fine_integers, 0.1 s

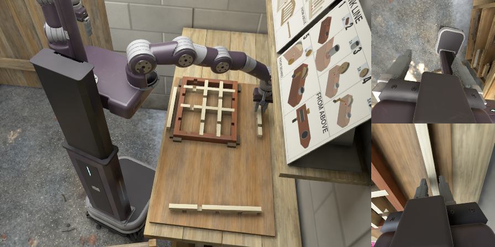R 402 -623 67, 1 0 -100, 33 -94 0, 28. L 280 302 301, 0 1 -100, 0 -100 -1, 94. Base. Camera -745 -743 1302, 57 26 -78, 44 -90 2
40154,-62290,6730,30920,5326,94,2823,27988,30232,30072,-31361,9,-62,9400,0,0,0

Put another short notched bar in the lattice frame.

40227,-62292,5176,30901,5320,118,2823,27993,30212,30067,-31367,10,-71,9400,1,-2,0
